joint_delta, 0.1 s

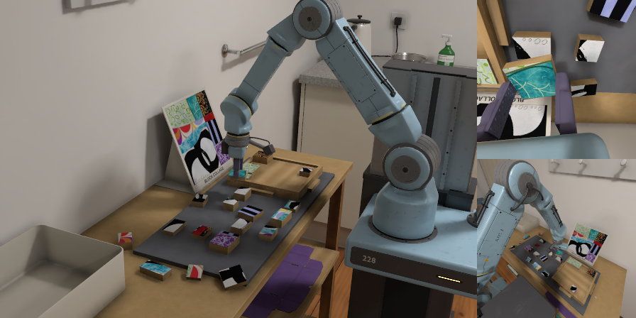R joints 94 35 0 114 -8 36 -30, 32 -466 100, 1 0 -100, 96 27 1, 49. Torso joints 545. Camera 1424 166 757, -85 -38 -37, -42 91 3

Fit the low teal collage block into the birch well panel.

R501514442473553522605493
